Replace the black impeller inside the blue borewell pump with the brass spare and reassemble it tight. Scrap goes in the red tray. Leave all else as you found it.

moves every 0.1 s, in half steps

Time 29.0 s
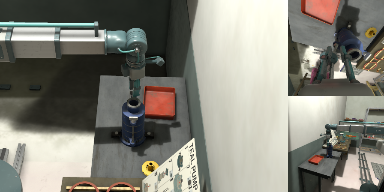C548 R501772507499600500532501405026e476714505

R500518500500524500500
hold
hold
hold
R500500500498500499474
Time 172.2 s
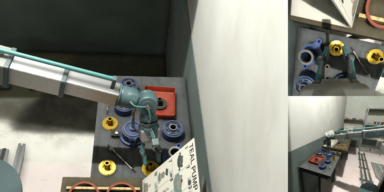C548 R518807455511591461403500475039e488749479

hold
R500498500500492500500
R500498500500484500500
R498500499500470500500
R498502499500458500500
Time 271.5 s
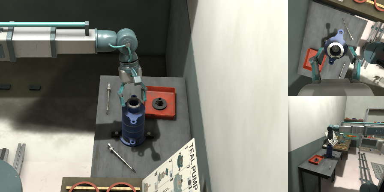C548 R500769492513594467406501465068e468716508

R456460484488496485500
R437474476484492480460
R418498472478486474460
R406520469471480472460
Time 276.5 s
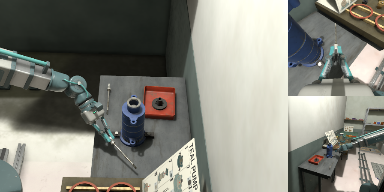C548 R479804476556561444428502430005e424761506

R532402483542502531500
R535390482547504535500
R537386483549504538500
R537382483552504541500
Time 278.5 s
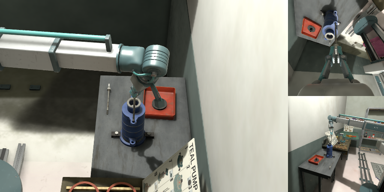C548 R502741476477591534417500444005e491692461

hold
R500504500
R500508500
R500512500
R500512500
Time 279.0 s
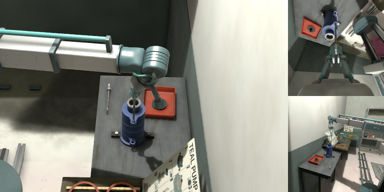C548 R502743476477591534417500444005e491693461

R500510500
hold
hold
hold
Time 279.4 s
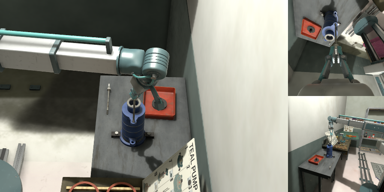C548 R502744476477591534417500444005e491694461

R500506500
R500518500
R500536500
R500554500
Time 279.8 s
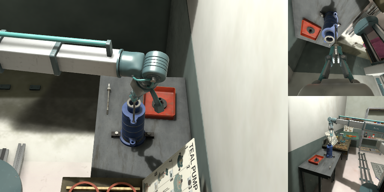C548 R502748476477591534417500444005e491697461

R500574500
R500590500
R500596500
R500592500
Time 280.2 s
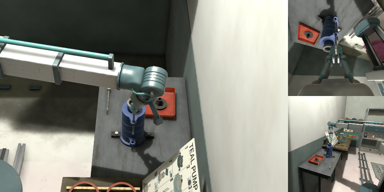C548 R502764476477591534417500444005e491710461

R500574500
R500554500
R500536500
R500524500
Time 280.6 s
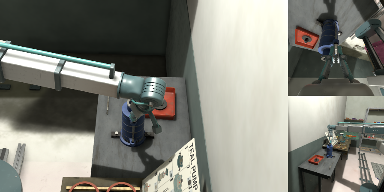C548 R502773476477591534417500444005e491719461

R500514500
hold
hold
R503504499503500499518
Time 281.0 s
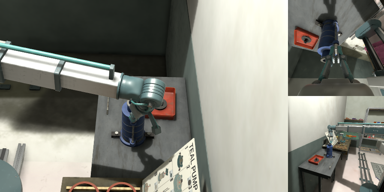C548 R501774476477591533417500444005e490721461

hold
hold
hold
hold
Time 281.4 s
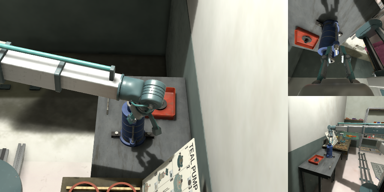C548 R502775476477591534417501444024e490721461

hold
R500494500
R499484502
R499476502493500496500
R498472503483500489500
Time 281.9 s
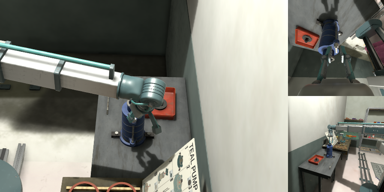C548 R502773476478591534417501444024e490719461

R497476505468500480503
R494482506456500469503
R494492506454500468503
R495496504462500474500
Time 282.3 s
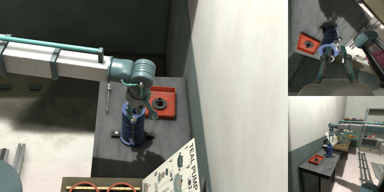C548 R501769477492599512417500444027e481713473

R499498502476500482500
hold
R502498501495500497500
hold
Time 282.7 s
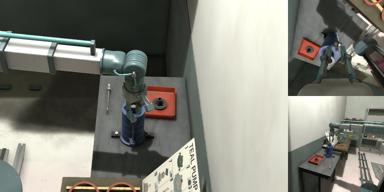C548 R501769477500600501417500444027e476712479

hold
hold
R500510500
R498520499
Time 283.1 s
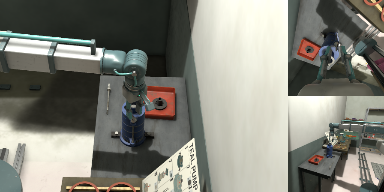C548 R501769477500600500417500444027e476712479

R498528499
R500528500
R500520500
hold
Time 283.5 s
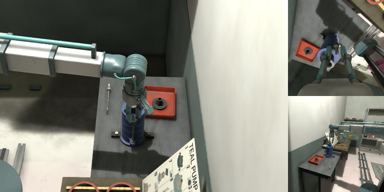C548 R501774477500600501417500444027e476716479

hold
R500500500500500500473
hold
hold
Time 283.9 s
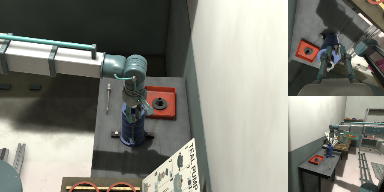C548 R501774477500600501417500444023e476716479

hold
hold
hold
hold
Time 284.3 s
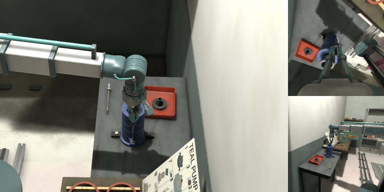C548 R501774477500600500417500444005e476716479

hold
R500500500500506500500
R500500500500528500500
R500500500500558500500
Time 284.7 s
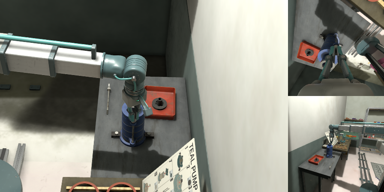C548 R501774477500600500412500452005e476716479

R500500500500590500500
R502500501500612500500
R502500501500624500500
R502500501500628500500
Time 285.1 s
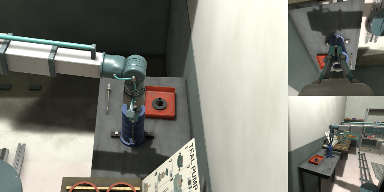C548 R501774477500600500400500507005e476716479

R502500501500628500500
R502500501500628500500
R502500501500628500500
R502500501500628500500
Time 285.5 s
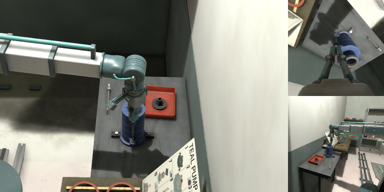C548 R501774477500600500434500575005e476716479

R502500501500628500500
R502500501500628500500
R502500501500630500500
R502500501500630500500
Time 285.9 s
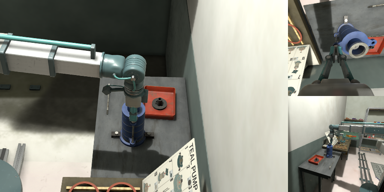C548 R501774477500600500517500599005e475716479

R503500499500628500500
R503500499500628500500
R503500499500628500500
R503500499502630501500
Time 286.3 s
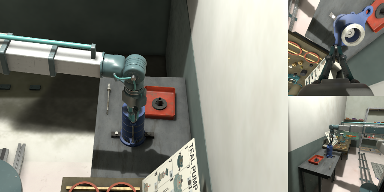C548 R501774477500600499582500558005e476716480

R503500499502630501500
R501500498500628500500
R501500498500628500500
R501500498500628500500
